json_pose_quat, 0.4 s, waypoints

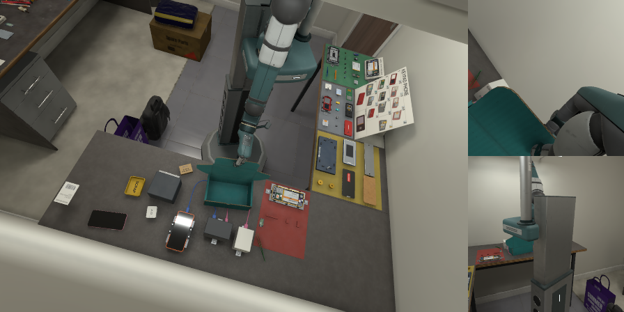R 470 -179 262, 19 -24 -95, 94 -23 25, 0, tips 14 39 124, 19 51 125, 4 52 125. Base. Camera 825 -364 1102, -41 18 -89, 14 98 14
{"arm": {"position": [0.470, -0.179, 0.262], "rotation": [0.156, 0.783, 0.602, 0.003], "gripper": 0.000, "thumb": [0.014, 0.039, 0.124], "index": [0.019, 0.051, 0.125], "middle": [0.004, 0.052, 0.125]}, "base": [0.000, 0.000, 0.000]}

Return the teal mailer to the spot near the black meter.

{"arm": {"rotation": [0.156, 0.783, 0.602, 0.002], "gripper": 0.007, "thumb": [0.014, 0.033, 0.124], "index": [0.018, 0.057, 0.126], "middle": [0.004, 0.058, 0.125]}}
